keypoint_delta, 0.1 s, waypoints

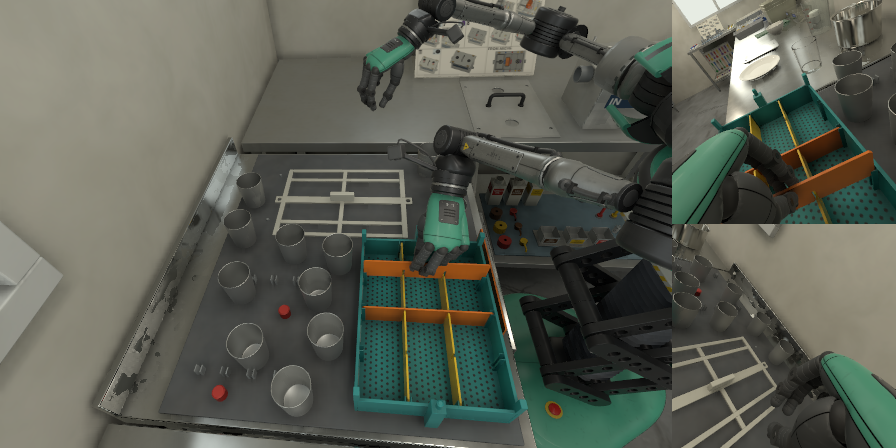R 68 414 739, -18 98 -8, -89 -20 -40, 13, tips 15 33 124, 24 61 125, 6 61 125, -10 40 66, -21 39 59. L 115 532 370, -24 97 -8, 5 9 99, 0, tips 15 -39 124, 23 -52 125, 7 -53 125, -10 -43 56, -22 -41 51. Base. Camera 624, -5 74 67, 100 7 0

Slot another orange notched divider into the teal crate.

R500500500497500498505502502t500500500i500500500m500501500r500500500l500500500 L500512500t501487495i498508497m499506497r500500500l501501501 B500500500
